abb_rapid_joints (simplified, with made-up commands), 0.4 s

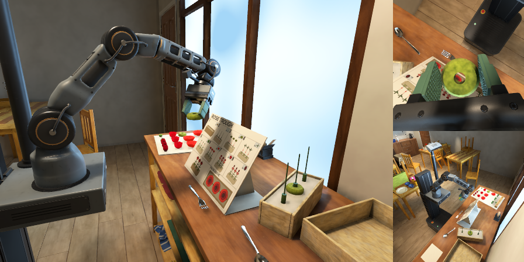R joints -10 35 75 -20 105 -31, 500 16 330, -48 -42 -77, -67 75 1, 55. Torso joints 577. Base. Camera 229 -745 500, 33 90 -28, 94 -35 0
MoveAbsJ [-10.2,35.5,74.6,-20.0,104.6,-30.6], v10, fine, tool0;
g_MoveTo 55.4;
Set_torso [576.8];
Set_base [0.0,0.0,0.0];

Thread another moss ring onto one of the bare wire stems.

MoveAbsJ [-10.1,35.9,74.1,-20.0,104.8,-30.7], v150, fine, tool0;
g_MoveTo 46.0;
Set_base [-52.4,0.0,0.0];
